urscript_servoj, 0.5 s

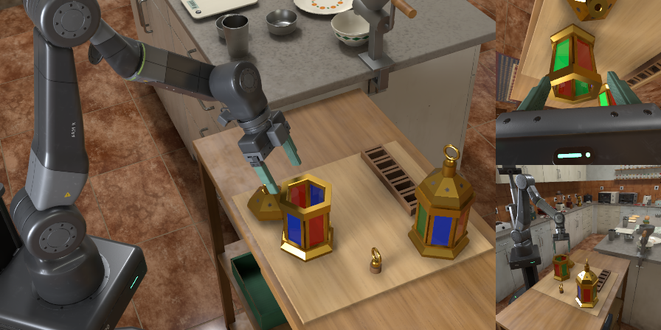R joints -51 25 103 -33 44 85, 454 269 990, 42 -9 -91, 20 98 0, 84. Torso joints 437. Base. Camera 811 -728 1976, -30 68 -67, 94 33 -8
servoj([-0.8955, 0.4435, 1.7977, -0.5711, 0.7750, 1.4842])
rq_move(59)
set_torso([0.437])
set_base([0.000, 0.000, 0.0000])

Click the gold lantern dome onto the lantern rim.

servoj([-1.0551, 0.4608, 1.9502, -0.6366, 0.5858, 1.4872])
rq_move(129)
set_base([0.000, 0.000, -0.0001])
